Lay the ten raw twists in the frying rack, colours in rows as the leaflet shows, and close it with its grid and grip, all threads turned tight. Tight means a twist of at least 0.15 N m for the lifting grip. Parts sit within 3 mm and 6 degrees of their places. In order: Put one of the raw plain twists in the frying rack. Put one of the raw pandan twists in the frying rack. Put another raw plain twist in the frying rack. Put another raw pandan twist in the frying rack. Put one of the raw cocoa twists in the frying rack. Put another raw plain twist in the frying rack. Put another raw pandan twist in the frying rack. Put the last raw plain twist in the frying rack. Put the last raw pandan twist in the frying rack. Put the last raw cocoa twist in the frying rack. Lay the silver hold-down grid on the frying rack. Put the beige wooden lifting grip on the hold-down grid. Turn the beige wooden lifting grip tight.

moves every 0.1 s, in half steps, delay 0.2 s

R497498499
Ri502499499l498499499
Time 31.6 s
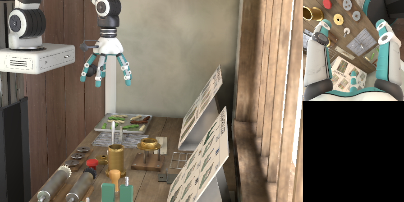C514 R463582671500600500531500595158t500410647i585472647m553573647r447573647l415472647e399455717

Ri510497495l490497495
Ri519494489l481494489
Ri518494489l482494489
Ri516495489l484495489
Ri512496491l488496491
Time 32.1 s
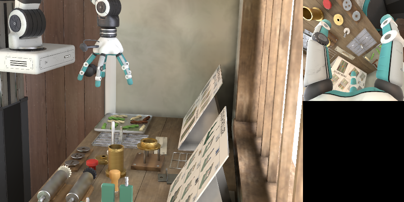C514 R463582671500600500531500595158t500410647i598468640m553573647r447573647l402468640e399455717

hold
hold
R499500503
R501500513500498500500t500504500m498497500r502497500
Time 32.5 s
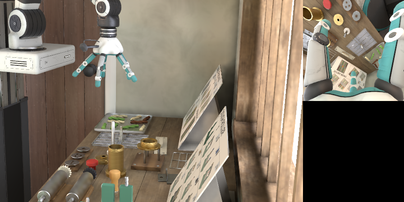C514 R463582671500600500531500595158t500410647i612463630m553573647r447573647l388463630e399455717

R504498526500494500500t500507500m496494500r504494500
R508498540500490500500t500510500m494492500r506492500
R512498554500488500500t500510500m494492500r506492500
R514498562500486500500t500509500m494492500r506492500
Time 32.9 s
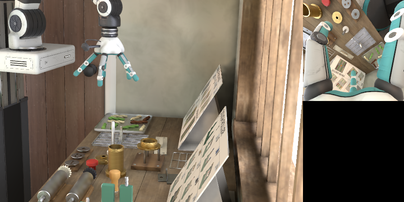C514 R464582675500600500528500596152t500416647i613463629m550568647r450568647l387463629e399454718

R517498565502486499500t500507500m494492500r506492500
R517500565502486499500t500505500m494491500r506491500
R517498565502486499500t500505500m494491500r506491500
R517498565502486499500t500506500m494491500r506491500
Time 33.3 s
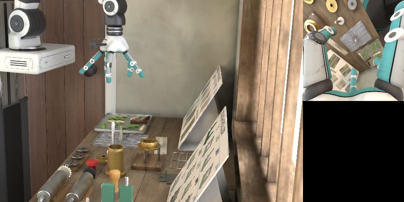C514 R468582689500600500518500598128t500427647i613463629m542558647r458558647l387463629e398454722

R517500565500486500500t500507500m493491500r507491500
R517500565500488500500t500508500m493491500r507491500
R515498566502488499500t500508500m493491500r507491500
R515498566502486499500t500508500m493491500r507491500
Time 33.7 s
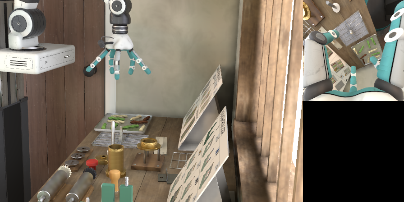C514 R472582704500600499507501600105t500434647i613463629m534547647r466547647l387463629e398453726

R517498565502486499500t500508500m493491500r507491500
R517500562502486499500t500509500m493490500r507490500
R515500563502486499500t500510500m493490500r507490500
R515502563502486499500t500510500m493490500r507490500
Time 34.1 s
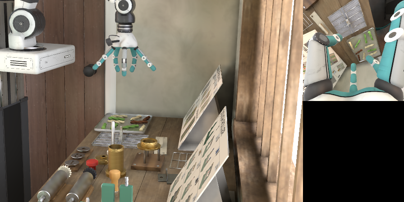C514 R476582719500600499497501600081t500445647i613463629m526537647r474537647l387463629e399453729

R515502559502486499500t500511500m493490500r507490500
R515504554502488499500t500511499m493490499r507490499
R513508551502488499500t500511499m493490499r507490499
R512510549500486500500t500511500m496495500r504495500
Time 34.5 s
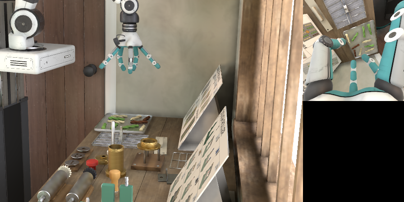C514 R480583733500600499486501599053t500458647i613463629m518525647r482525647l387463629e402454732

R510512548500486500500t500511500m497496500r503496500
R509516546503486501500t500511500
R510516543502486499500t500506500
R509518541502488499500t500506497i499500501m496494497r504494497l501500501
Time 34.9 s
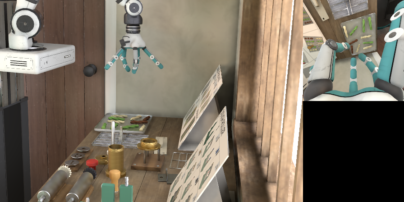C514 R483586744500600499476501597032t500472647i613463629m513518647r487518647l387463629e406455735

R508522540502488499500t500501500i500500499m500499500r500499500l500500499
R508524535500486500500t500503500
R508524532500486500500t500505498i499501501m497496498r503496498l501501501
R507528531502486499500t500499501i502500498m501501501r499501501l498500498
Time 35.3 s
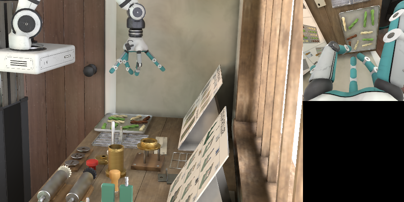C514 R485591753500600500466500594023t500478646i612464630m511514646r489514646l388463630e412458739

R506532529502486499500t500499501i503499497m500501500r500501500l497499497
R505532527500486500500t500504498i502499498m498498498r502498498l498499498
R504534526500488500500t500501501i504499496m501502501r499502501l496499496
R505538523502488499500t500500501
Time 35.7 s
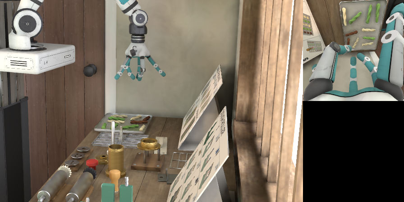C514 R487598760500600500456500590023t500479646i609465632m511515646r489515646l391465632e418461742

R503538520502486499500
R502540518502486499500
R502542515500486500500
R503546512499486498500
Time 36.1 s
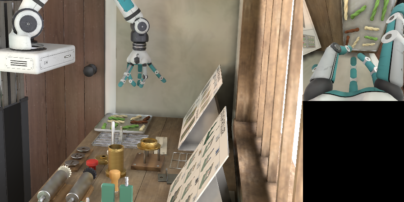C514 R489607766500600500447500585023t500480646i610465632m512516647r488516647l390465632e425466746

R502548511501486497500
R499550510502488499500
R498552508500488500500
R499556506500486500500
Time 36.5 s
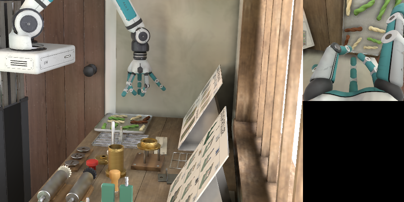C514 R490617769500600500438500579024t500480646i610465632m512516647r488516647l390465632e432471750

R499556503502486499500
R497550499502488499500
R497542499499488498500
R499530498499490498500
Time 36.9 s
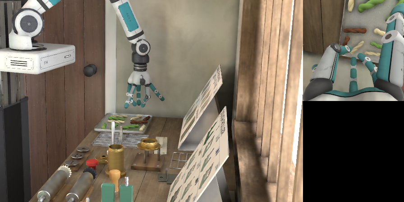C514 R490630770499600500430499572024t500480646i610465632m512516647r488516647l390465632e439479753

R497518499502494499500
R496508498
R496500498500498500500
hold
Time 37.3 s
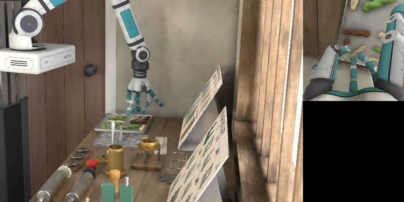C514 R490637770500600500426500567024t500480646i610465632m512516647r488516647l390465632e443484754

hold
hold
R499498498
hold
R496496498
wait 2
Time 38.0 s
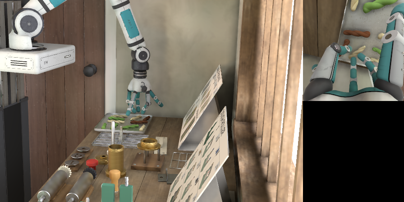C514 R490637770500600500426500567024t500480646i610465632m512516647r488516647l390465632e443484754

R499498498
hold
R493504507500502500500
R482516520
R480526524499502498500
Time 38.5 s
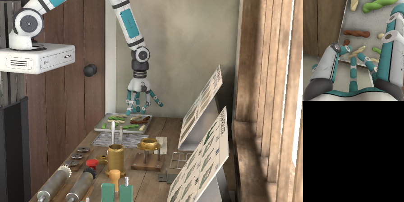C514 R490636770500600500426500567024t500480646i610465632m512516647r488516647l390465632e443484754

R483528518
R488524507
R496520500
R497512499
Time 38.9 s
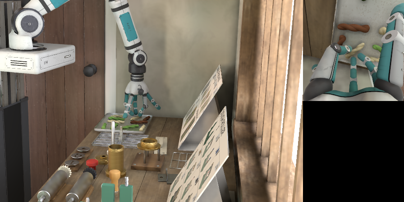C514 R487642774500600499427501568024t500480646i610465632m512516647r488516647l390465632e444487758

hold
hold
Rt500502500m499498500r501498500
Rt500505500m497495500r503495500
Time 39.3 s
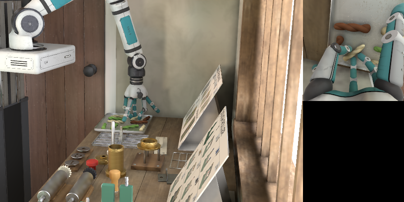C514 R486645775500600499427501568024t500480646i610465632m512516647r488516647l390465632e446489759

R499498498
Rt500505500m496495499r504495499
Rt500501500m496495499r501499499
hold
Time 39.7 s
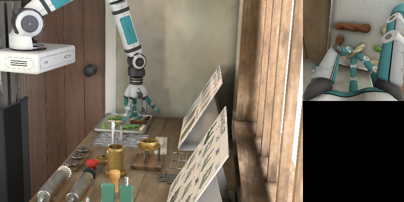C514 R486645775500600500427501568016t500484647i610465632m509512647r490513647l390465632e446489759

Rt500504498i503499497m499498498r502497498l497499497
Rt500506497i500499500m498497498r503495498l500499500
R497498499i498500502m499498498r503496498l502500502
R497488499i497501502l503501502
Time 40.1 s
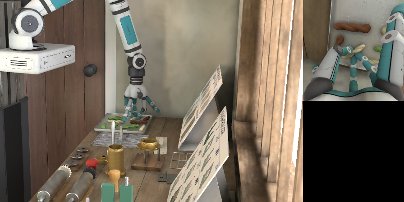C514 R486645775500600499427501568012t500484647i610465632m508510647r492512646l390465632e446489759

R497478499i497501503m498497498l503501503
R497466499i497501502l503501502
R497460499i495502504m499497498l505502504
R499472498
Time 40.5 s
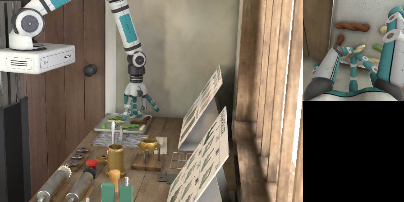C514 R486642775500600500427501568011t500485646i606466635m508510646r492511646l394466635e445488759

hold
hold
hold
R497480495
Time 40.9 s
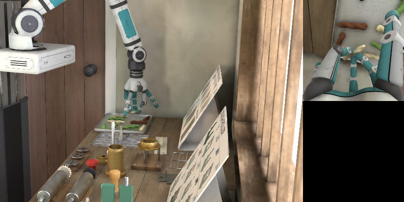C514 R486637775500600500427501568011t500485646i602467639m508510646r492511646l398467639e442484758

R494462490
R490458480503506501500
R489464471501514502500
R487470463500528500500
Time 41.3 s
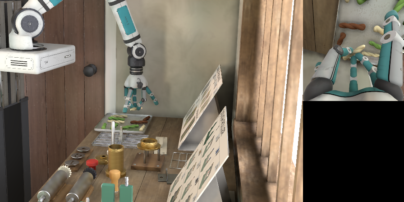C514 R486632773500600500427500568011t500486646i601467639m508510646r492511646l399467639e440481756

R485476460500542500500
R484482458500554500500
R485488457500560500500m499498499r501496498
R484492456500562500500
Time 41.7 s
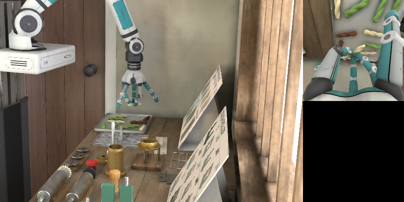C514 R483626765500600500447500585011t500486646i601467639m508510646r492511646l399467639e436475751

R483492454500562500500
R483494454498562501500
R483496454498560501500
R484496456500560500500
